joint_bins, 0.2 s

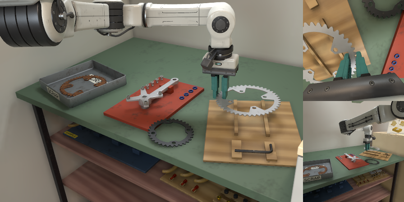R joints -44 75 91 92 -75 -89 -78, 812 -47 77, 0 0 -100, -49 87 0, 17. Torso joints 524. Base. Camera 131 -680 575, 49 72 -48, 80 -60 -9

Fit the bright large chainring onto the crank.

110 134 129 145 122 126 130 0 127 128 128 128
